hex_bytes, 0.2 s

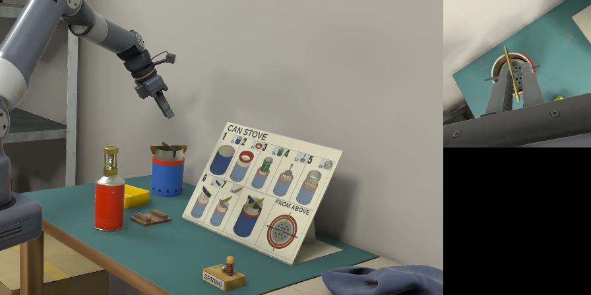R -133 315 1929, 50 84 21, 40 -1 -91, 14. Camera 558, 1 21 98, 100 -6 0

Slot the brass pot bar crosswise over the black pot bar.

done
